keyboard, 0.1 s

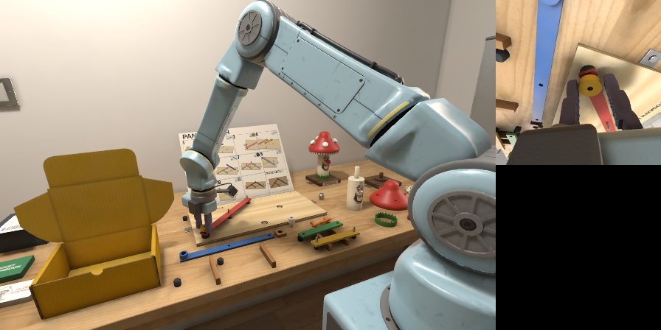R -131 356 598, 0 100 0, -78 0 63, 30. Base. Camera 403, -1 29 96, 100 5 0

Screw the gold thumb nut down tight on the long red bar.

> a2 s2 e12 x7
